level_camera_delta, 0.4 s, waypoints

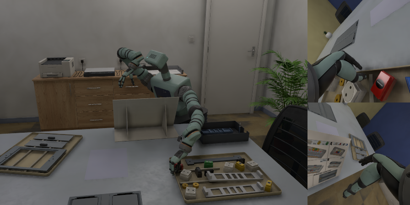R -179 432 1693, 0 100 0, -78 0 -62, 81, tips 13 -10 103, 18 89 104, 3 90 105. L 104 716 1090, 0 100 1, 74 0 67, 8, tips 12 -25 105, 13 -53 106, 5 -37 62. Base. Camera 742, 0 31 95, 100 0 0

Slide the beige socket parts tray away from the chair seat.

R501500500 L500503499500500500500t500499500i500499500m499500500 B500500500
